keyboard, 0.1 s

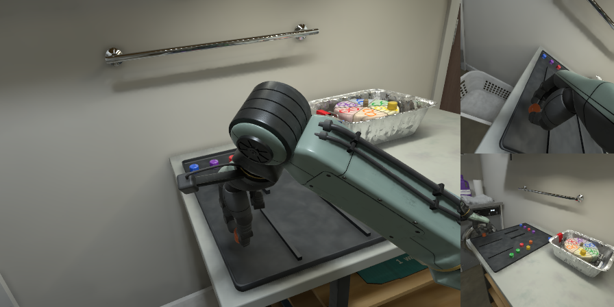R -16 335 414, 0 100 0, -23 0 97, 18, tips 20 38 148, 31 75 149, 8 75 150, -14 49 71. Camera 386, -4 41 91, 99 10 0

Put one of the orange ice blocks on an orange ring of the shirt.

> d15 r6 w16 x14
